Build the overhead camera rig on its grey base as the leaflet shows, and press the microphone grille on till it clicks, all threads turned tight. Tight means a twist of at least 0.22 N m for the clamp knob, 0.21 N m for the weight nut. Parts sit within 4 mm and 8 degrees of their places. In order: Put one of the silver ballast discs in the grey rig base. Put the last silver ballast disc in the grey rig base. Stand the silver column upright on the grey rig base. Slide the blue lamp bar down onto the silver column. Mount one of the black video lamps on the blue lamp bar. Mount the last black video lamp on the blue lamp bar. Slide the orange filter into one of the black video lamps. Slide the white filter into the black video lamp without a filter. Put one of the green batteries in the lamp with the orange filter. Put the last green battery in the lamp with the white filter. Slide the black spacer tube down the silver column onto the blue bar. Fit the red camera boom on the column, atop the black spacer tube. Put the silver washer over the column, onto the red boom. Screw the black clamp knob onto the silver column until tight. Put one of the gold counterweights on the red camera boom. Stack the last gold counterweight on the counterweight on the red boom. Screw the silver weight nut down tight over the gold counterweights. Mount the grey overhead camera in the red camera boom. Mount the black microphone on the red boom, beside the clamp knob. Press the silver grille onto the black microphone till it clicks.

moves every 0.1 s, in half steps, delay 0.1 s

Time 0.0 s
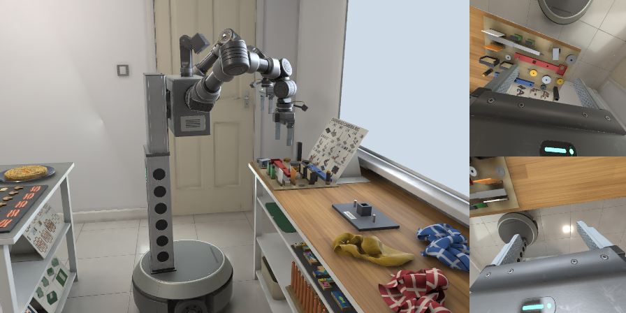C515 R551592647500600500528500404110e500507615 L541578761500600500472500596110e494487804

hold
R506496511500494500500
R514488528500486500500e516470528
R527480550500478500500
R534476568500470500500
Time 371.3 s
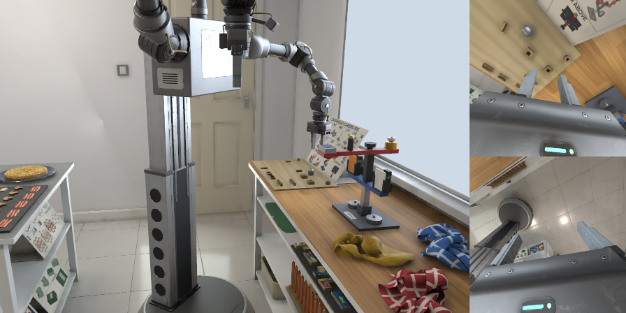C515 R503522499500600500498500400110e443434510 L601620717500600501565501424043e577507753

L493580584
L495578576
L496564557
L497550540
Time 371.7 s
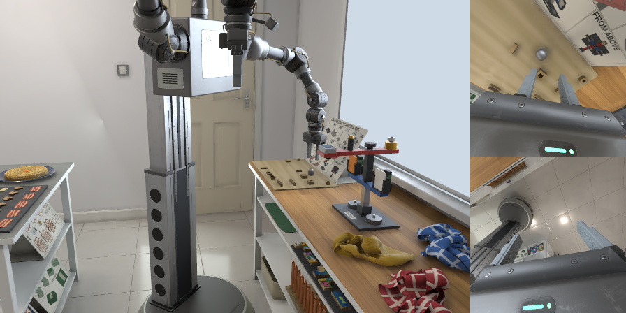C515 R503521499500600500498500400110e443434510 L600636734500600500564501423043e575514754

L500532522
L500520511
L499510502
L498504499
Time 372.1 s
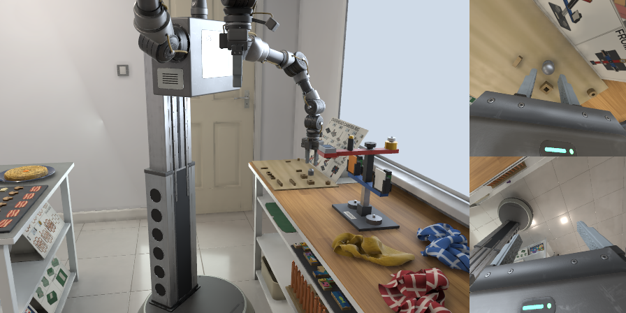C515 R503521499500600500498500400110e443434510 L599642738500600500564500423043e575517753

hold
hold
L503526499
L503554499
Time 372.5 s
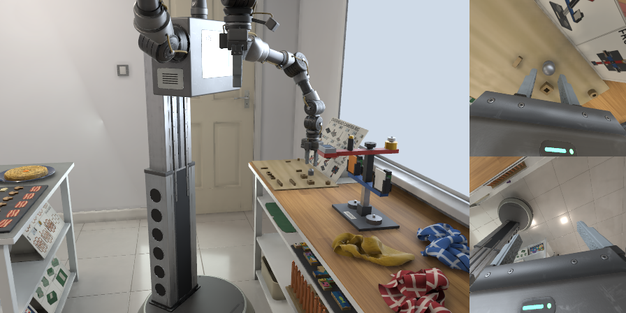C515 R503521499500600500498500400110e443434510 L599643738500600500564500423043e575517753

L501566498
L503554499
L502532501
hold
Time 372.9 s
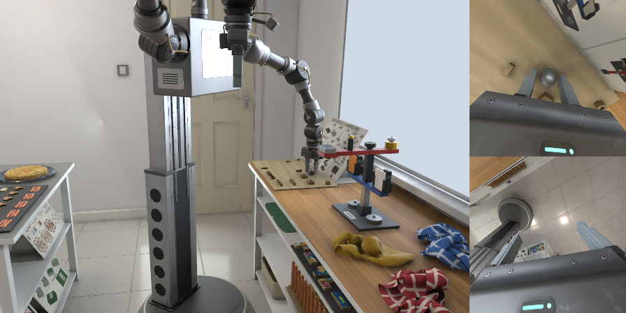C515 R503522499500600500498500400110e443434510 L600655738500600500564500423043e577527746

hold
L498498499500498500494
hold
hold
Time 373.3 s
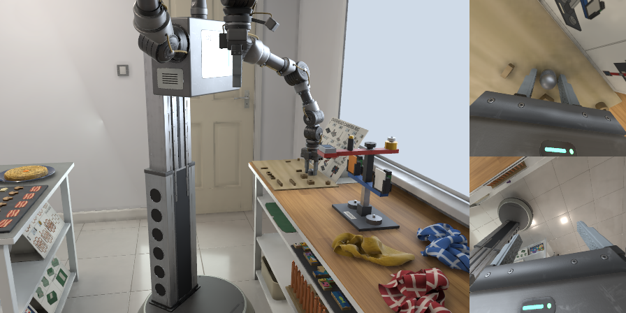C515 R503521499500600500498500400110e443434510 L600655738500600500565500424039e577527746

hold
L500500500500500500463
hold
hold
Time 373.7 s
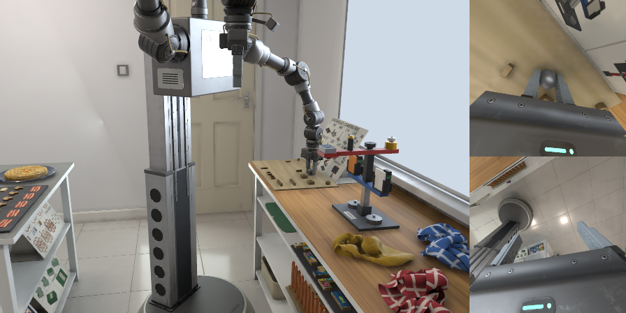C515 R503521499500600500498500400110e443434510 L600655738500600500565500424029e577528746

hold
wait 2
L499482497498502499500
L497464492
L490446476500506500500
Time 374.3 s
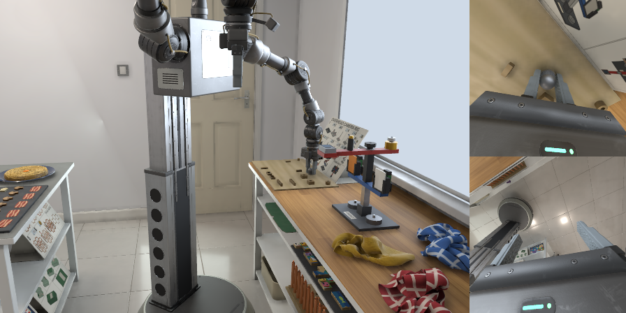C515 R503522499500600500498500400110e443434510 L599652737500600500564500423029e576525748

L483436456500510500500
L479424435500514500500
L478420424499516502500
L477418415501518503500
